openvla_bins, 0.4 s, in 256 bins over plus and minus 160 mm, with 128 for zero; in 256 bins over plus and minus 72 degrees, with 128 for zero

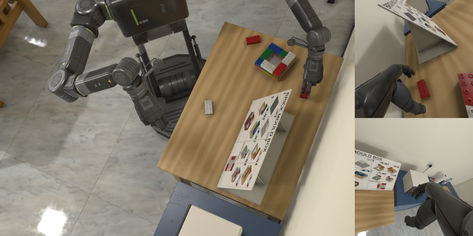R -65 -4 1465, 14 33 93, 51 78 -36, 54, tips 15 12 124, 23 81 125, 6 81 125, -10 40 66, -22 39 59. L 547 -157 1812, 15 33 93, 17 -94 30, 86, tips 15 4 124, 24 -98 125, 6 -97 125, -10 -40 66, -22 -39 60. Base. Camera 1801, -15 -33 -93

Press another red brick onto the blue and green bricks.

128 129 128 128 128 128 144 128 128 128 128 128 128 128 128 128 128 128 128 128 128 128 133 142 146 130 130 135 229 128 128 128 128 128 128 128 128 128 128 128 128 128 128 128 128 128 128
